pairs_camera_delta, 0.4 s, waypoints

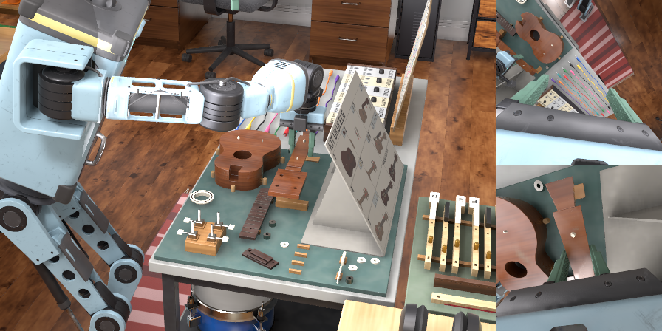R 138 -39 2067, -1 87 50, 97 13 -21, 37. L -59 -443 2128, -1 87 49, -39 -46 80, 110. Base. Camera 1878, 1 -87 -49

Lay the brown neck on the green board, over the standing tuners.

R: position x=-65 y=-17 z=-64 rotation rx=-0.1 ry=+0.0 rz=+0.3 grip=-10 | L: position x=+0 y=+0 z=-1 | base forward=+0 left=+0 turn_left=+0.0
